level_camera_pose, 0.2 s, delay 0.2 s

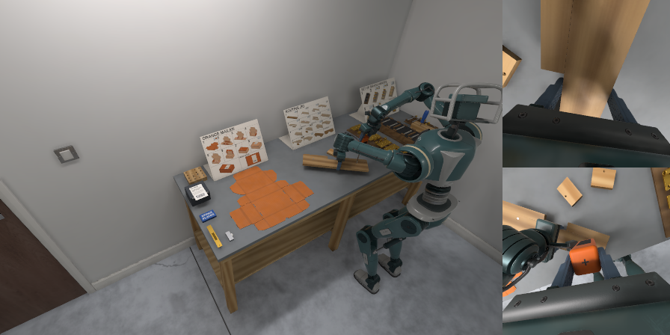R 672 938 1354, -6 97 22, 94 -2 34, 42. L 552 1141 1355, 0 100 1, -18 1 -98, 76. Base. Camera 1193, -1 65 76, 100 2 0
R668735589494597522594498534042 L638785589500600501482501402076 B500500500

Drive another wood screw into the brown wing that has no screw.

R668738589494597521595499532032 L638786589500600501482501402066
